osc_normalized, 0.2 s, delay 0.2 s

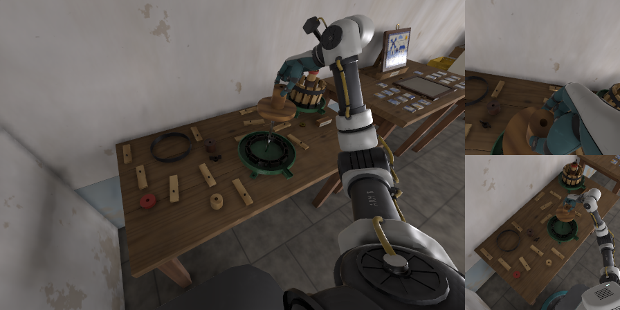R 535 -439 360, 9 41 -91, 98 -21 0, 24, tips 14 21 124, 14 74 125, 6 45 62, -10 43 56, -22 42 51. Base. Head -26 43. Camera 96 -42 631, 61 -32 -72, -44 -90 2

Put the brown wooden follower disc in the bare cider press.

[0.005, 0.001, -0.067, 0.000, 0.000, 0.000, 0.82, 0.000, 0.000, 0.000, 0.000, 0.000, 0.000, 0.000, 0.000, 0.000, 0.000, 0.000, 0.000, 0.000, 0.000, 0.000, 0.000, 0.000, 0.000, 0.000, 0.000]
